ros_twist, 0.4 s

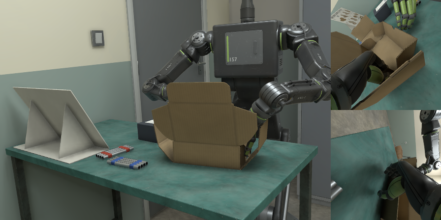R 353 -35 31, 52 2 -86, 3 100 4, 60, tips 15 10 124, 21 84 125, 4 85 125, -12 85 122, -28 87 109. L 525 100 40, 2 -1 -100, 14 99 0, 0, tips 16 -37 123, 21 -49 125, 3 -47 124, -12 -45 121, -27 -49 109. Base. Camera 1549 375 399, -86 -46 -19, -46 88 -6

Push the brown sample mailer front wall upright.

right_twist: {linear: {x: 0.071, y: -0.004, z: 0.011}, angular: {x: 0.06, y: -0.03, z: 0.05}}
right_gripper: {position: 0.060}
right_thumb: {thumb_x: 0.000, thumb_y: 0.000, thumb_z: 0.000}
right_index: {index_x: 0.000, index_y: 0.000, index_z: 0.000}
right_middle: {middle_x: 0.000, middle_y: 0.000, middle_z: 0.000}
right_ring: {ring_x: 0.000, ring_y: 0.000, ring_z: 0.000}
right_little: {little_x: 0.000, little_y: 0.000, little_z: 0.000}
left_twist: {linear: {x: 0.000, y: 0.000, z: 0.000}, angular: {x: 0.00, y: 0.00, z: 0.00}}
left_gripper: {position: 0.000}
left_thumb: {thumb_x: 0.000, thumb_y: 0.000, thumb_z: 0.000}
left_index: {index_x: 0.000, index_y: 0.000, index_z: 0.000}
left_middle: {middle_x: 0.000, middle_y: 0.000, middle_z: 0.000}
left_ring: {ring_x: 0.000, ring_y: 0.000, ring_z: 0.000}
left_little: {little_x: 0.000, little_y: 0.000, little_z: 0.000}
cmd_vel: {linear: {x: 0.000, y: 0.000}, angular: {z: 0.000}}
